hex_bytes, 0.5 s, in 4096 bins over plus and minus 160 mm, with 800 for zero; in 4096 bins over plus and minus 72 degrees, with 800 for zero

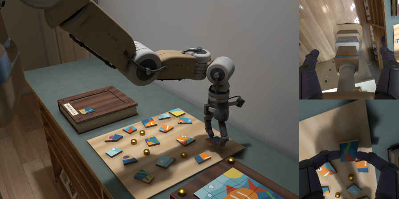R 190 514 745, 0 100 0, 25 0 -97, 28, tips 0 -24 130, 0 21 131. L -507 221 723, 0 100 0, 96 0 27, 126, tips 0 75 146, 0 -74 147. Base. Camera 551, -1 44 90, 100 3 0

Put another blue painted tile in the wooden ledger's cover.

7907A27FE7FF7FF771E58800800800800800800800800800800800800000800800800800800800800800800
